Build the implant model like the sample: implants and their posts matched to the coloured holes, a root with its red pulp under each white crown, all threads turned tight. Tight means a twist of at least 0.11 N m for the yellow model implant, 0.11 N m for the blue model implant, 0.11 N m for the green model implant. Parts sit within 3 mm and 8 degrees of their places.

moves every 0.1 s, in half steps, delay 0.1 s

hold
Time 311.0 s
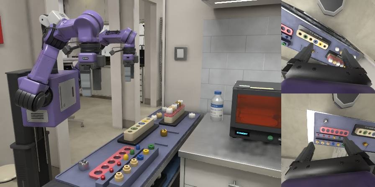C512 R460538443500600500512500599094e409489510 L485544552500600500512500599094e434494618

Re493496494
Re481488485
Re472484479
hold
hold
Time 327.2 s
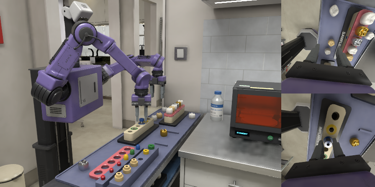C512 R500592529500600500598500518031e445487491 L524578594500600500590500456055e478528664

R500500502500366500500
R500500500500368500500
R500500498500366500500
R500500498500366500500
R500500500500366500500
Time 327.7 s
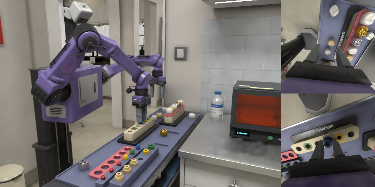C512 R500592529500600500537500593031e451494477 L524578594500600500590500456055e478529664

R500498500500368500500e527544443
R500500500500368500500
R500500500500368500500
R500500500500366500500e524552452
R500500500500366500500
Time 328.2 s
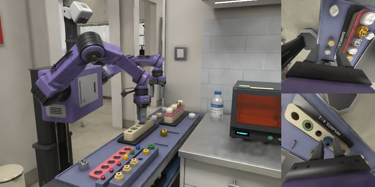C512 R500592529500600500450500587031e455501468 L524578594500600500590500456055e478529664

R500500500500366500500e523558458
R500500500500366500500
R500500500500366500500e518558469
R500500500500366500500
R500500500500368500500e514556475
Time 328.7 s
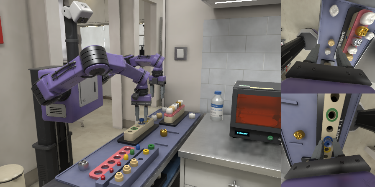C512 R501592529500600500400500494031e460516459 L524578594500600500590500456055e478528664

R498500500500368500500
R498500500500366500500e511554480
R498500500500366500500
R500500500500366500500e510556486
R500500500500366500500
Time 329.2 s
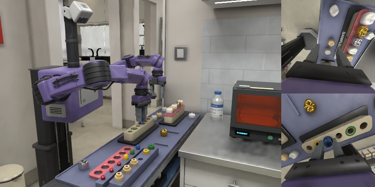C512 R500592529500600500443500418031e462525455 L524578594500600500590500456055e478528664

R500500500500366500500e509558490
R500500500500374500500
R500500500500412500500
R500500500500454500500
hold
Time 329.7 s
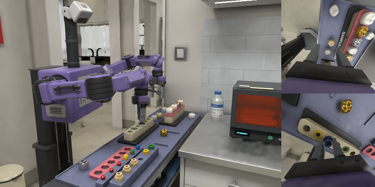C512 R500592529500600500532500405031e464536454 L524578594500600500590500456055e478528664

hold
hold
R500500500500546500469e498488500
R500500500500594500500
R500500500500628500500e493452504
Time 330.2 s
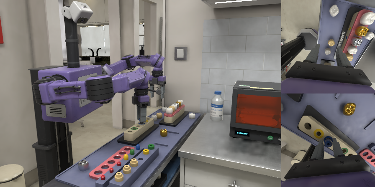C512 R500592529500600500533500406023e464536454 L524578594500600500590500456055e478528664

R500500500500638500500
R500500500500638500500e489446510
R500500500500638500500
R500500500500638500500e488448514
R500500500500640500500
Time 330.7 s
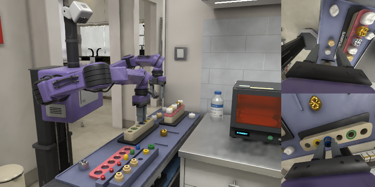C512 R500592529500600500439500420023e462525455 L524578594500600500590500456055e478529664

R500500500498640500500e486446521
R500500500498640500500
R500500500500638500500e485446529
R500500500500638500500
R500500500500638500500e483446535
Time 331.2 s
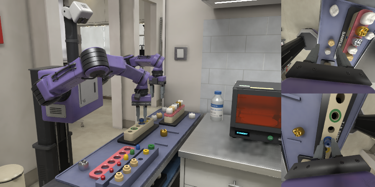C512 R501592529500600500401500513023e459512460 L524578594500600500590500456055e478529664

R500500500500640500500
R498500500500640500500e479448544
R498500500500638500500
R498500500500638502500e475452551
R498502500500638502500
